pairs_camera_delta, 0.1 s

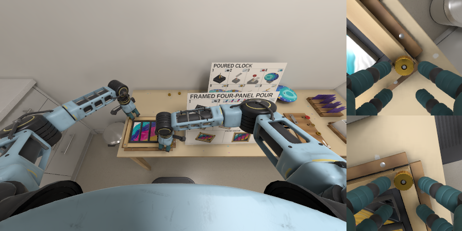R -32 147 622, 1 54 84, -26 82 -52, 29, tips 19 -23 131, 19 23 131, -19 22 131, -19 -22 131. L -252 -2 717, 1 54 84, -73 -57 38, 28, tips 19 22 131, 19 -22 131, -19 -22 131, -19 22 131. Base. Head 0 57. Camera 648, 0 -54 -84

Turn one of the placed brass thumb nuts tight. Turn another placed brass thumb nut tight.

R: position x=+0 y=+9 z=-5 rotation rx=-0.5 ry=-18.2 rz=-28.7 index index_x=+0 index_y=+0 index_z=+0 middle middle_x=+0 middle_y=+1 middle_z=+0 ring ring_x=+0 ring_y=-1 ring_z=+0 | L: position x=-11 y=-4 z=+3 rotation rx=+0.0 ry=-19.3 rz=-30.4 grip=+1 index index_x=+0 index_y=+0 index_z=+0 middle middle_x=+0 middle_y=+1 middle_z=+0 ring ring_x=+0 ring_y=+0 ring_z=+0 | base forward=+0 left=+0 turn_left=+0.0 | head pan=+0.1 tilt=-0.1
